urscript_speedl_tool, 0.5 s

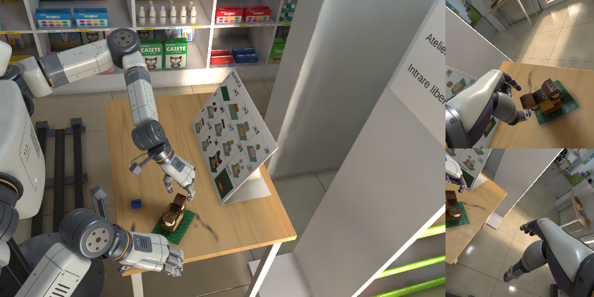R -66 768 357, 0 100 0, 97 0 25, 96, tips 15 -12 123, 21 106 124, 4 106 125, -13 107 122, -28 104 102. L -19 911 654, 3 100 2, -92 2 38, 32, tips 15 -15 124, 16 -79 125, 7 -44 67, -10 -42 59, -22 -41 53. Base. Camera 1035, 9 72 68, 99 -12 0

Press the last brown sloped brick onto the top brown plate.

speedl(in_tool([0.000, 0.000, 0.000, 0.00, 0.00, 0.00]), a=5) # right
rq_move(0) # right
set_thumb([0.000, 0.000, 0.000]) # right
set_index([0.000, 0.000, 0.000]) # right
set_middle([0.000, 0.000, 0.000]) # right
set_ring([0.000, 0.000, 0.000]) # right
set_little([0.000, 0.000, 0.000]) # right
speedl(in_tool([0.146, 0.128, -0.104, -0.02, 0.04, 0.00]), a=5) # left
rq_move(168) # left
set_thumb([0.000, 0.000, 0.000]) # left
set_index([0.000, 0.002, 0.000]) # left
set_middle([0.000, 0.003, 0.010]) # left
set_ring([0.000, 0.001, 0.006]) # left
set_little([-0.001, 0.000, 0.004]) # left
set_base([0.000, 0.000, 0.000])
